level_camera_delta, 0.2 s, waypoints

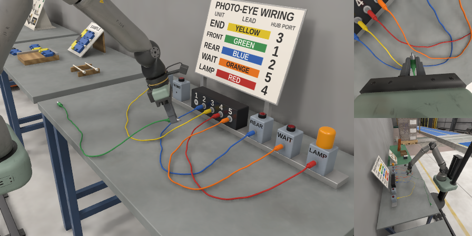R -12 469 956, 34 94 0, 0 0 -100, 14. Base. Camera 573, 0 44 90, 100 0 0

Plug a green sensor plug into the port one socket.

R507501552501486500486 B500500500
